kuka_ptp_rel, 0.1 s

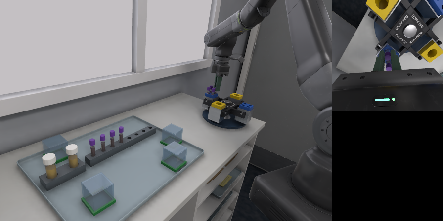R joints 2 49 68 0 63 -71, 647 -90 953, -1 -1 -100, -93 36 0, 14. Torso joints 484. Base. Camera -130 561 1264, 81 -41 -42, -41 -91 8

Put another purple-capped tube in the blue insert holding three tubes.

GRIP(29.1)
